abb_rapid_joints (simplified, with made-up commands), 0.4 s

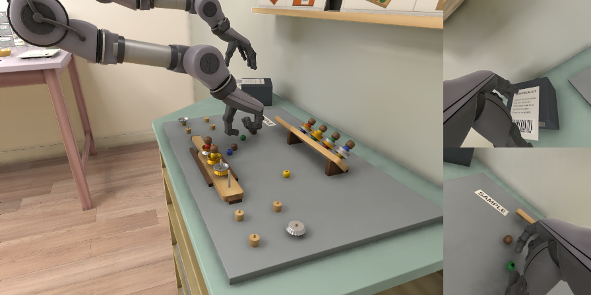R joints -1 7 77 2 -40 9, 462 -339 30, 0 0 -100, 99 -13 0, 17, tips 16 24 108, 23 68 110, 5 44 74, -11 40 66, -27 37 59. L joints 31 -18 51 155 48 -165, 622 -25 130, 0 0 -100, -100 0 0, 96, tips 15 12 123, 26 -105 124, 5 -106 125, -16 -106 122, -40 -102 103. Torso joints 649. Base. Camera 97 -961 351, 39 81 -45, 90 -44 -2
T_ROB_R: MoveAbsJ [-0.9,7.2,77.3,1.9,-39.8,8.6], v10, fine, tool0;
T_ROB_R: g_MoveTo 16.9;
T_ROB_R: Set_thumb [15.6,24.2,108.3];
T_ROB_R: Set_index [22.8,68.4,109.9];
T_ROB_R: Set_middle [5.0,43.7,74.1];
T_ROB_R: Set_ring [-11.3,40.1,66.0];
T_ROB_R: Set_little [-27.0,37.4,59.4];
T_ROB_L: MoveAbsJ [30.9,-18.0,51.3,155.5,47.6,-164.8], v10, fine, tool0;
T_ROB_L: g_MoveTo 96.0;
T_ROB_L: Set_thumb [15.0,12.0,123.1];
T_ROB_L: Set_index [25.9,-105.4,124.4];
T_ROB_L: Set_middle [5.0,-106.2,125.3];
T_ROB_L: Set_ring [-16.1,-106.3,121.7];
T_ROB_L: Set_little [-39.7,-102.0,103.2];
Set_torso [649.5];
Set_base [0.0,0.0,0.0];

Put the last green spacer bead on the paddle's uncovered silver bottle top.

T_ROB_R: MoveAbsJ [-0.1,6.9,73.8,1.8,-37.0,8.4], v40, fine, tool0;
T_ROB_R: g_MoveTo 10.0;
T_ROB_R: Set_thumb [15.6,29.1,108.3];
T_ROB_R: Set_index [22.8,63.4,109.9];
T_ROB_R: Set_middle [5.0,43.7,73.3];
T_ROB_R: Set_ring [-11.5,40.1,65.4];
T_ROB_R: Set_little [-27.2,37.1,59.3];
Set_base [0.1,0.1,0.0];
